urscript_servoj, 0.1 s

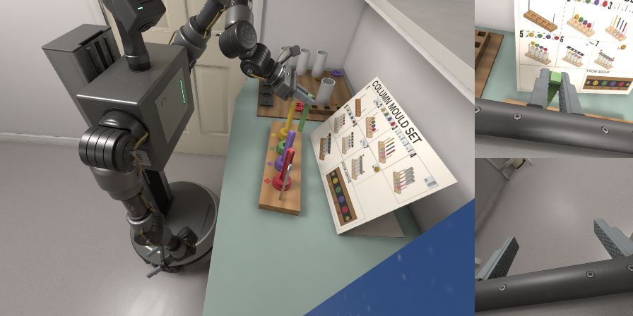R joints -2 6 -21 34 -68 -106 80, 16 -327 367, -71 -60 -37, -47 79 -39, 110. L joints 143 1 -117 120 -70 -19 27, 567 58 1078, 87 0 -50, 0 -100 0, 15. Torso joints 583. Base. Camera 447 -599 1487, -11 66 -74, 98 18 2
servoj([-0.0362, 0.1045, -0.3748, 0.5996, -1.1787, -1.8581, 1.3903]) # right
rq_move(0) # right
servoj([2.5031, 0.0260, -2.0359, 2.1023, -1.2151, -0.3374, 0.4682]) # left
rq_move(220) # left
set_torso([0.583])
set_base([0.000, 0.000, 0.0000])

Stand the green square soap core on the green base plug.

servoj([-0.0368, 0.1033, -0.3693, 0.6004, -1.1829, -1.8636, 1.3930]) # right
servoj([2.5442, -0.1169, -1.9985, 2.1162, -1.2371, -0.2841, 0.6234]) # left
rq_move(228) # left
set_base([0.000, 0.000, 0.0003])
